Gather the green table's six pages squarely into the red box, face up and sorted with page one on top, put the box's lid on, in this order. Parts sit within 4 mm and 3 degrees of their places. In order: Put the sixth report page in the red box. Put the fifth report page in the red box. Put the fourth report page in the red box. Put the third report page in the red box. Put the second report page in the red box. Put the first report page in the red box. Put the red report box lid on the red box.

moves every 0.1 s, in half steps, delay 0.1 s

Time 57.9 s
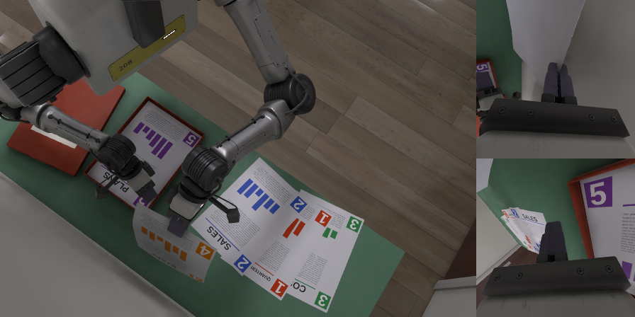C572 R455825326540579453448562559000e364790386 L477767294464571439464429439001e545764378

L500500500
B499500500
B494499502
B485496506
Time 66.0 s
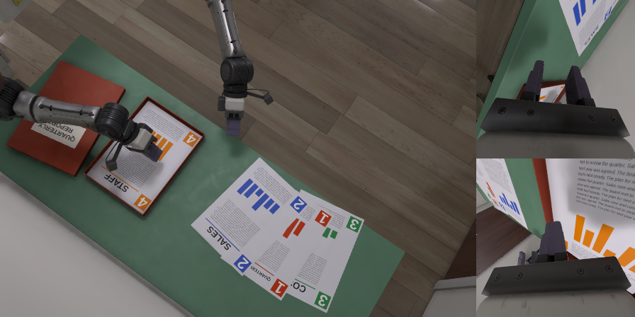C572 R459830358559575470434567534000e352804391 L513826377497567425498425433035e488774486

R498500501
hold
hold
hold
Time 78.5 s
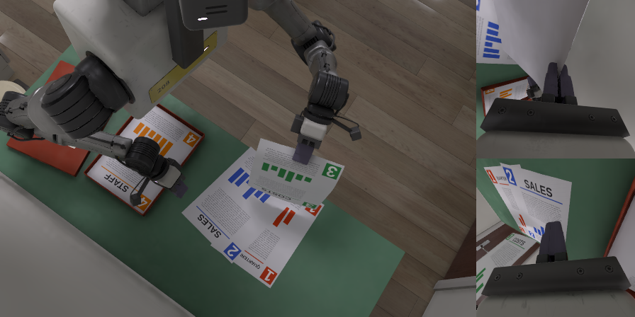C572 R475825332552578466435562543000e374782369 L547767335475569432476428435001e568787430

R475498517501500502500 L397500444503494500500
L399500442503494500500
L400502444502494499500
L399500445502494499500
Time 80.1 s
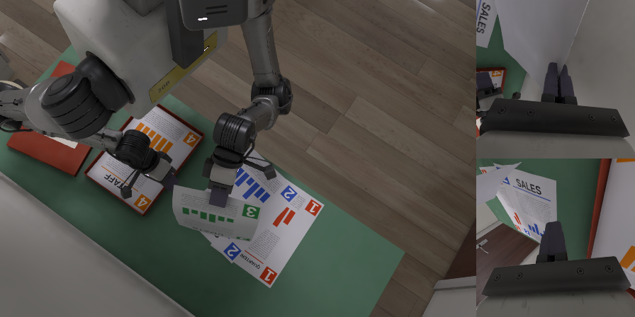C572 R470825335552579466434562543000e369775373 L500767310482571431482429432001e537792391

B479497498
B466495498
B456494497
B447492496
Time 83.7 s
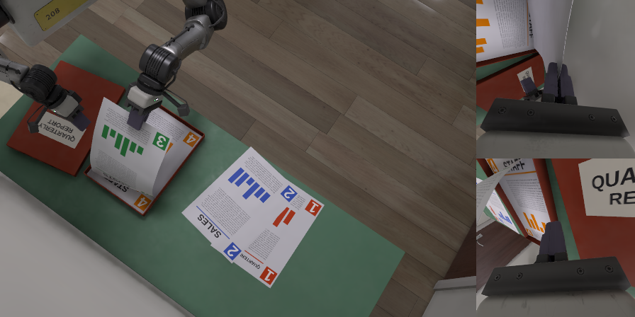C572 R405825380550579464436562546000e304775421 L449786366460571442460429442001e491794457

L545582570498502501500
L541588562
L536596551498500501500
L531600542497500503500
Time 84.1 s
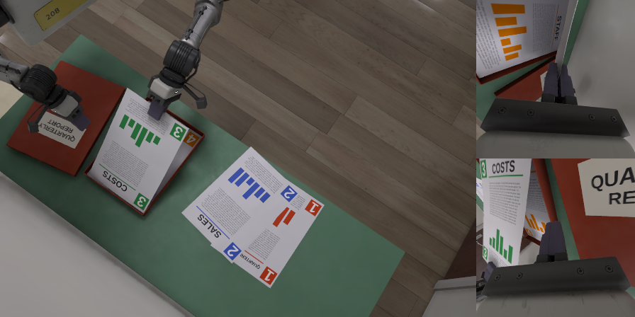C572 R404825380550579464436562546000e304775421 L458803380458570442459428443001e496793480

L523596533496500501500
L518586527496500501500
L513576518496500501500
L508570512495500504500
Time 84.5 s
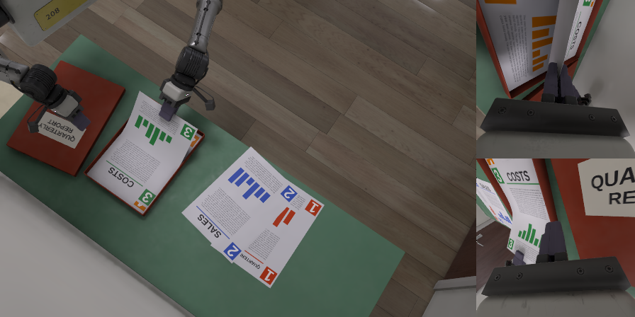C572 R404825380550579464436562546000e304775421 L463822386457567440461426446001e495791494

L505566509495500504500
L504556507497500503512
L504536505
hold
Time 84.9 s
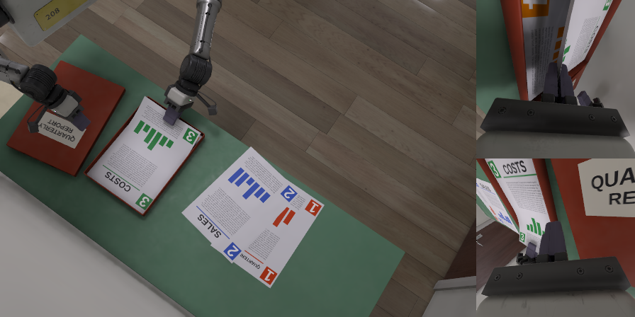C572 R404825380550579464436562546000e305775421 L464834388455564438463424448001e494791497

hold
hold
hold
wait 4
L500500497
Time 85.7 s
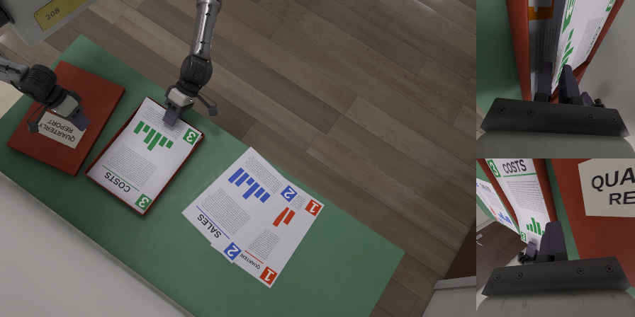C572 R404825380550579464436562546000e305775421 L464835388455565438462424448013e494791497

hold
hold
hold
R502500499 L503496503
R512502495 L510484515
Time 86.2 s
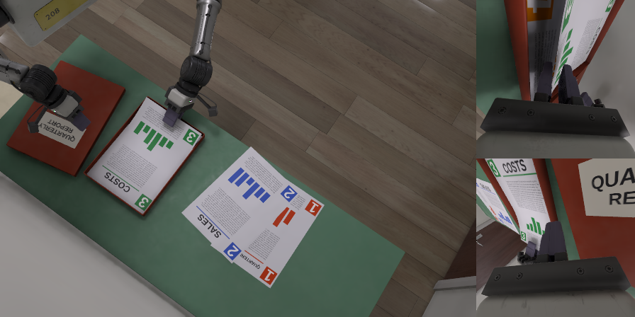C572 R404825380550579464436562546000e305775421 L464835388455565438462424448013e494792496

R525502489499502498500 L519472528500500500522
R544504483 L530460540
R555506478499504498500 L538454541
R563506474499504498500e560552490 L556462509500496500500
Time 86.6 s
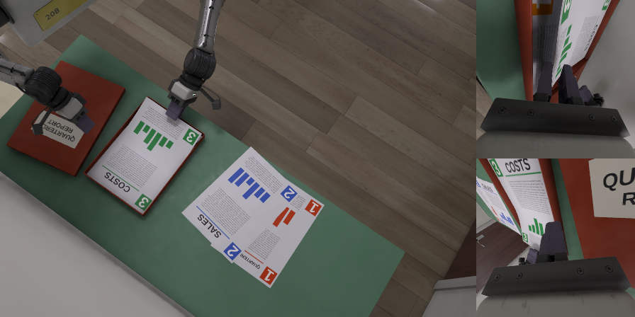C572 R409825378550578463437562546000e309779421 L468830392455565438462424448013e497788501

R564506473497504497500e563550487 L574476470500492500500
R564506470e565546486 L581490435500490500500
R564506470499504498500e568542486 L581498419502490499500
R566506472499504498500 L581504416502488499500
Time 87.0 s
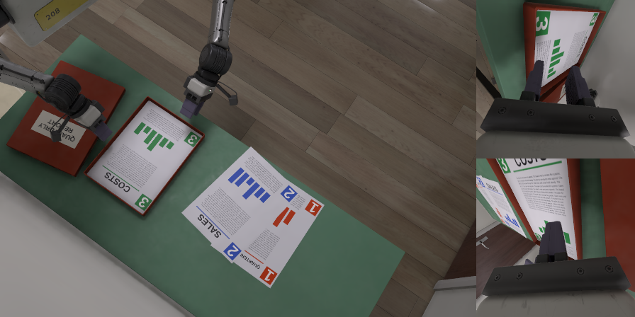C572 R422827372550577461439564547000e322789419 L481824389458565436465424446035e503785499

R566506472497504497500 L581506416502488499500
R566506472497504497500 L581506416502488499500
R564508473 L581504416502488499500
R561506473499504498500e564526482 L581504416502488499500
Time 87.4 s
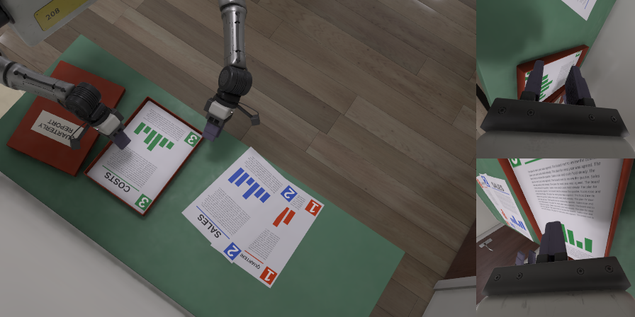C572 R435828366551576458441565548000e336797416 L497825371464566434469425442035e507786483

R558506476497504497500e557520480 L579504417502488499500
R547504480e546514486 L568504429502490499500
R533504487e535510491 L552502447502492499500
R516502494e519506494 L529502472
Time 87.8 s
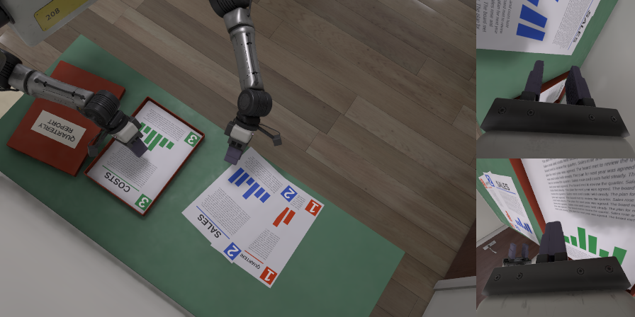C572 R447829361551574456443567548000e348801413 L513826354469566432473425439035e508785465

Re506502498
hold
L498502501
hold
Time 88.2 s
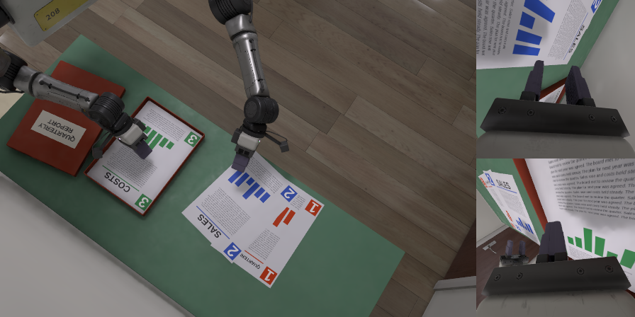C572 R449830360551574456443567548000e351802412 L517826351471567432474426439035e509784460

R502500499 B501500500
B507501499
B518504497
B532506495
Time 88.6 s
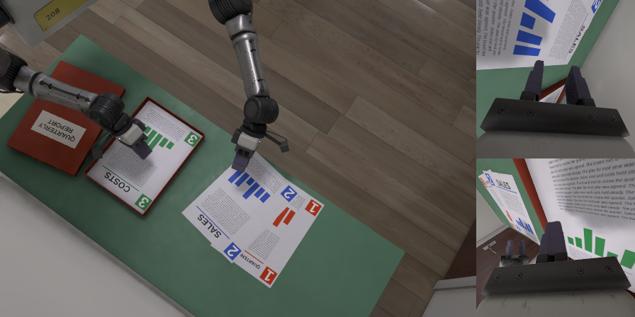C572 R449830360550574456443567548000e351802411 L517827350471567432474426438035e510784460

B545508493
B555510492
B562512491
B565514491
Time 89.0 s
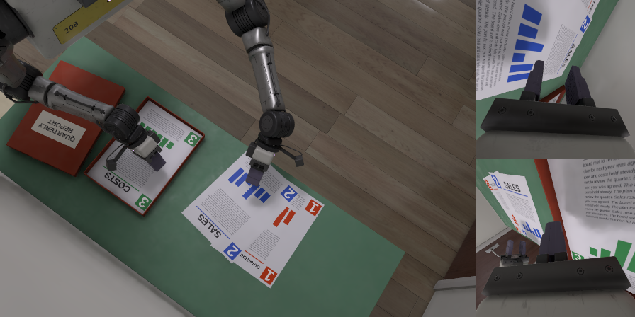C572 R462830349550574455444567549000e365802403 L529826338469567432473426439035e524784448

B565514490
B562513491
R497500500500502500500 B556512492
B547511493
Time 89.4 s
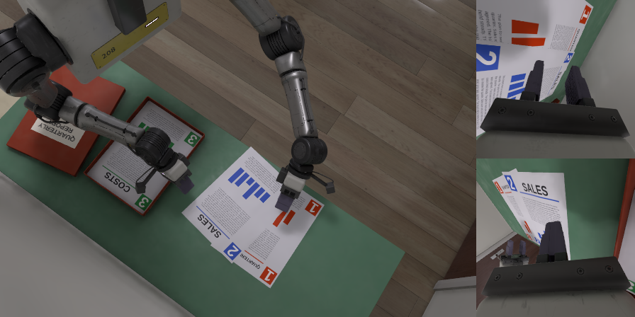C572 R485830330549574454446567551000e391802386 L552826317468567433471426440035e551784425

B536509494
L495502504 B523506496
B510502499
hold
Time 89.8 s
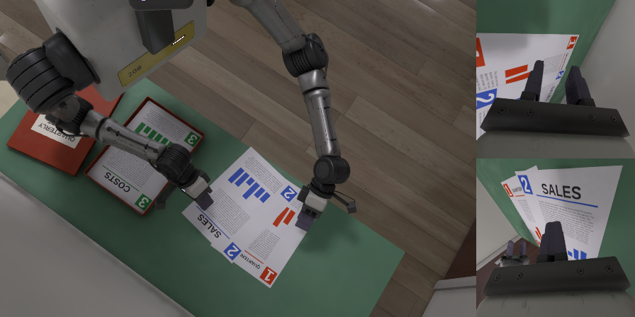C572 R496830321548574453447567552000e400802380 L562826307467567434470426440035e561784418

hold
hold
hold
hold
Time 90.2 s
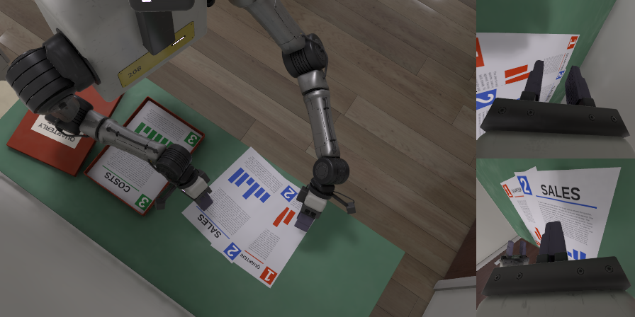C572 R494830322547574453447567552000e399802380 L561826308466567434470426440035e560784418

hold
hold
hold
hold
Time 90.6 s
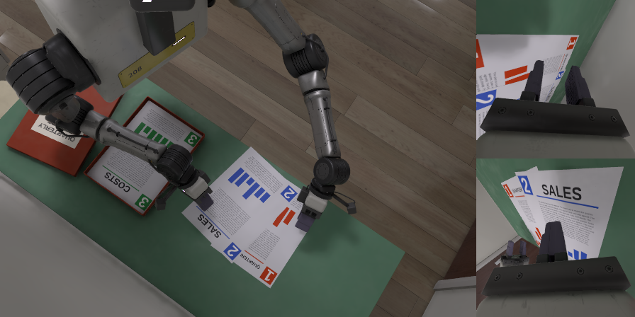C572 R494830322548574453447567552000e400802380 L561826308467567434470426440035e560784418

R500522500 L500522500
R500544503 L500544500
R498556504500502500500 L498556501
R500550503 L498552501
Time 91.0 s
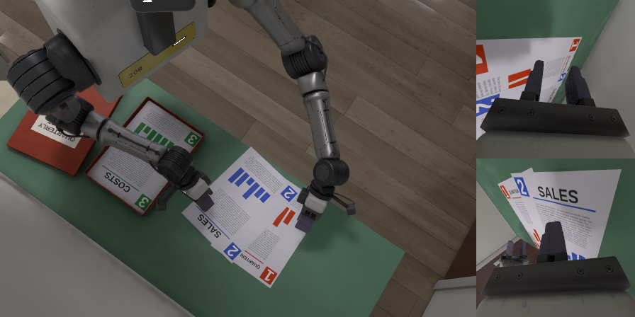C572 R495834322548574453447567552000e400802380 L561830308466567434470426440035e559785417

R501540502 L500540500
R501528502e499502493 L500528500
R512516514 L494514505
R527506527 L485506510500502500500
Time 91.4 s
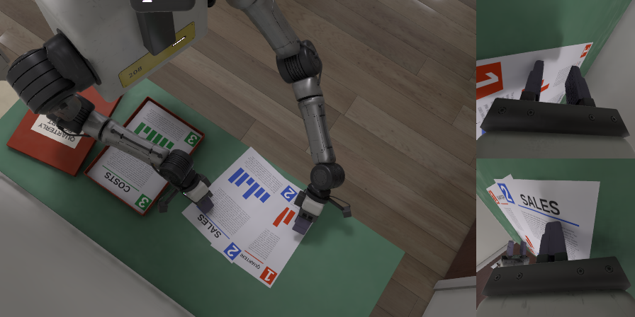C572 R495843322547574452448567553000e400801381 L561839308466567434470426440035e556786415

R538506544 L476506518
R543506550 L470506524
R541506547e537496527 L469506522
R531502542 L475504520
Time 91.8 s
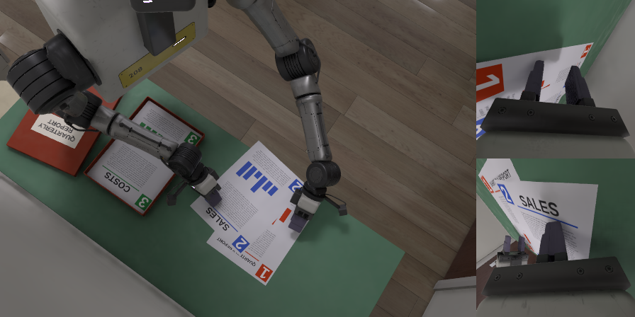C572 R502843329548574452448568552000e406801386 L557839310466566433469425441035e555788418

R507486529 L487490525500502500500
R482464519 L495478537498504501500
R457442514501498502500 L503478564495510504500
R438434514501496502500e438486514 L507490590494516505500
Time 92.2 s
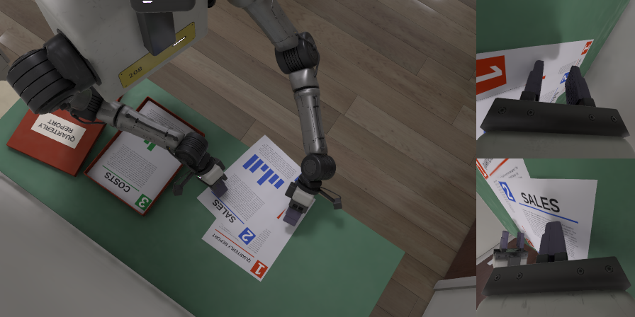C572 R504839335547574452448567553000e408800391 L555837315465566434469425442035e556788424

R419444520501494502500e417482509 L510498608492518507500
R408460525501492502500e402476506 L508500613492518507500
R402478525503490503500e394468503 L507500611491518508500
R402488525503488503500e390462496 L508500607490518506500
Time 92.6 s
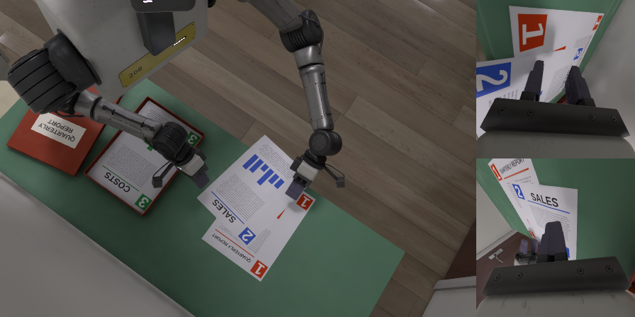C572 R489828339548575455445566551000e392796393 L556836336455562435466421449035e559787442

R399494524503488503500e387454490 L510500608491518505500
R398496526503488503500e386446488 L509504604492518507500
R399494524503488503500e390436487 L507520590494516505500
R402494525501488504500e398430483 L503538567495512504500
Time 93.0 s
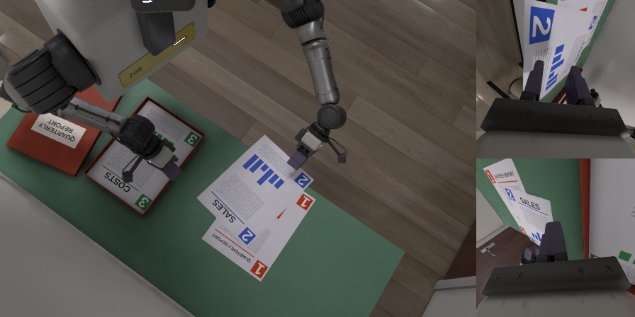C572 R468826344550577461439564547000e369787392 L559836358445556438463417458035e559783459

R416494520501490504500 L488540526497506503500
R438498514503492503500 L475532490
R467498508 L470516468
L473506466
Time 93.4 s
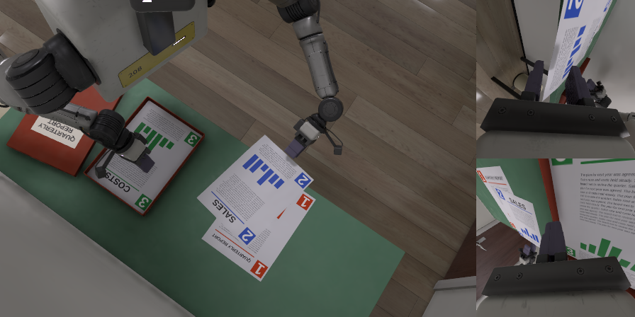C572 R451825349551579466434562544000e351774389 L557843365440553440463415463035e556784462

L483500478
hold
hold
hold
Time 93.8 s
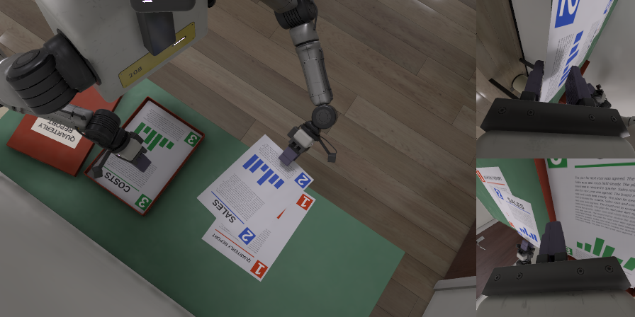C572 R450825349551579466434561544000e349772389 L553843360440553440463415463035e555786459

hold
hold
L500502503
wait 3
L500500500500502500464
hold
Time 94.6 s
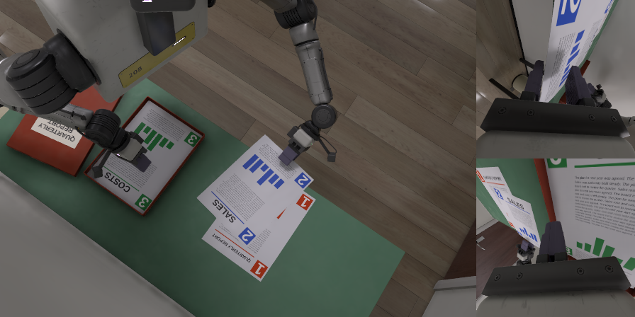C572 R450825349551579466434561544000e349772389 L553844361440553440463415462035e555786459

L500500500500500500500
hold
hold
hold
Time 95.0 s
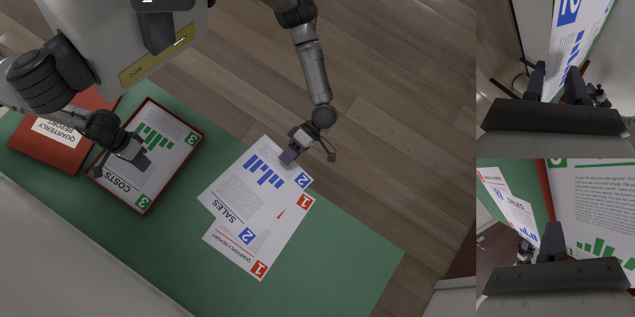C572 R450825349551579466434561544000e349772389 L553844361440553440463415463027e555786459

hold
hold
hold
hold
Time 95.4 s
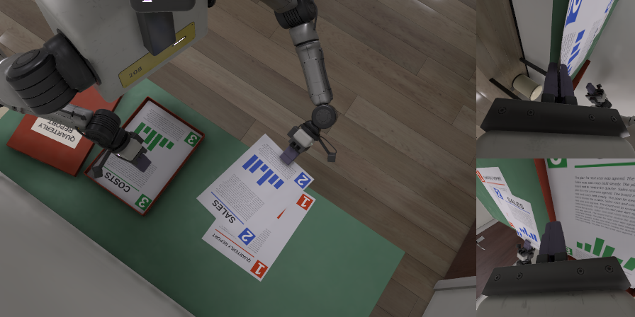C572 R450825349551579466434561544000e349772389 L553844361440553440463415463001e555786459

L500494500
L499472498
L499444496
L496416493
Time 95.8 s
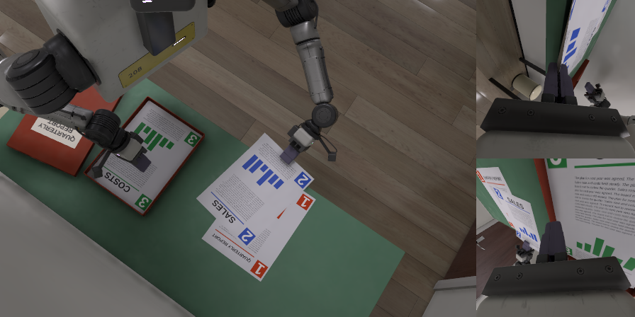C572 R450825349551579466434561544000e349772389 L552840361440553440463415462001e556785460

L494400490502500499500
L487394488503500497500e540458518
L481394485505502496500
L476392481508502493500
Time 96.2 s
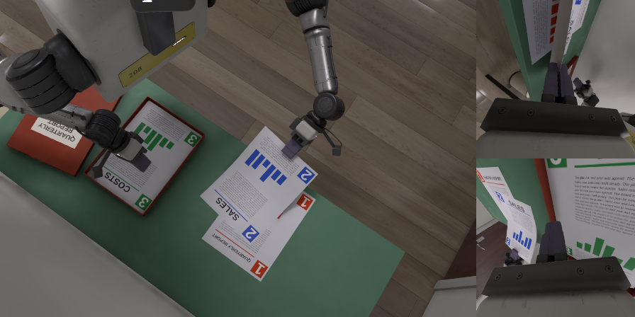C572 R450825349551579466434561544000e349772389 L550820359441555441461417461001e562778464

L470392475509502492500
L465394472511500491500
L461398470511500491500
L454400466508500493500
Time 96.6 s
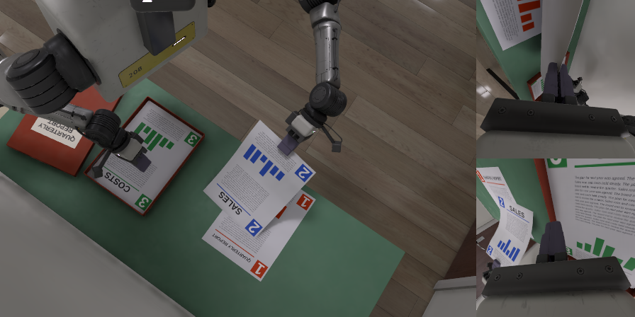C572 R450825349551579466434561544000e349772389 L544798354445563445456422456001e570771462

L444406461506502495500
L438412456
L431418451502500499500
L422428451502496499500
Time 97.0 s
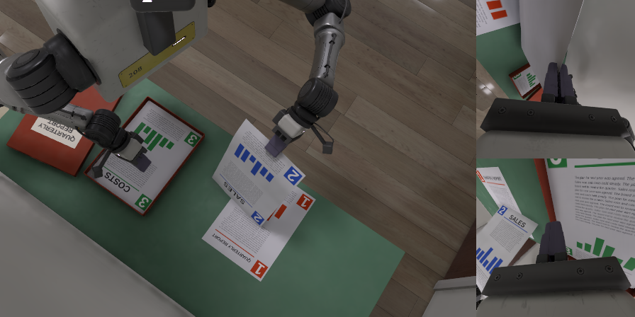C572 R450825349551579466434561544000e349772389 L533779346447567448453425453001e575770449

L414438450502490499500
L407454451502482499500
L401470454502474499500
L395486459503468500500
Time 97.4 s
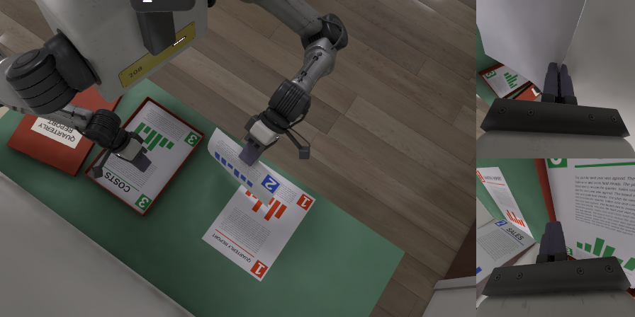C572 R450825349551579466434561544000e350772389 L515768336452568444456427448001e572774428

L394494460504464499500
L392500462504460499500
L395498462503460497500
L411500469502464499500
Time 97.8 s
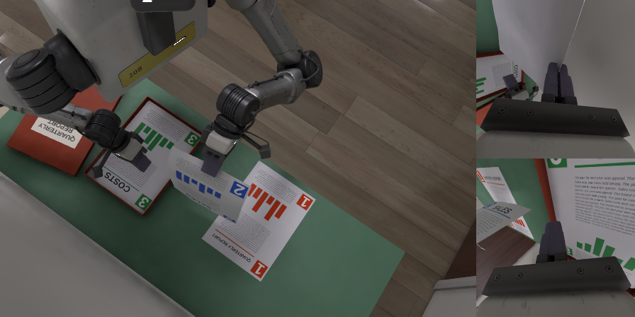C572 R450825349551579466434561544000e350772389 L493766328469570435470428437001e556783406

L431498476502472499500
L463500488503484500500
hold
hold
